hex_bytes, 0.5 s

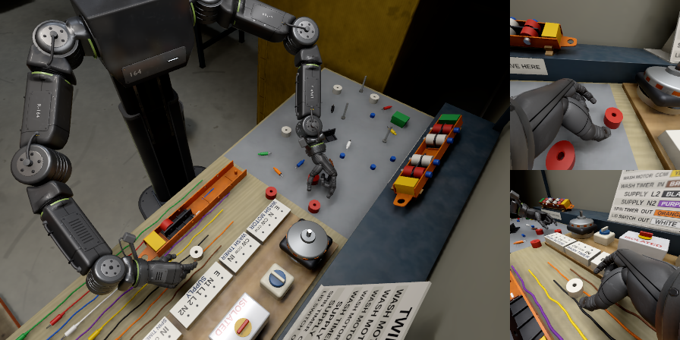R -181 827 335, 25 76 60, 94 -5 -34, 33, tips 12 8 105, 12 71 106, 5 36 62, -8 34 55, -18 33 50. L 206 843 566, -29 71 -64, -91 0 41, 33, tips 13 -8 104, 13 -71 105, 5 -36 62, -8 -34 56, -18 -33 50. Base. Camera 1748, 1 79 61, 100 -1 0

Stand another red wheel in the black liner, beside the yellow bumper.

80280888C7D286D86C960800800800800800800800800800800800800800800800800800800800800800974800800800800800800800800800800800800800800800800800800
